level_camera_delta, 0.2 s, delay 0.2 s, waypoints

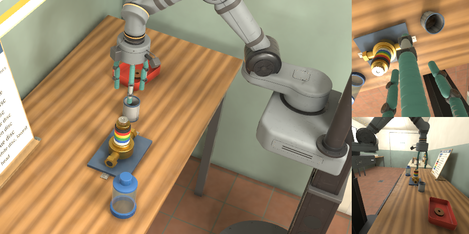R -7 1198 1441, 0 100 -1, -7 1 100, 76. Camera 1394, 8 67 74, 99 -12 0

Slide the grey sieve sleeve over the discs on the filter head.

R510550580500465499500
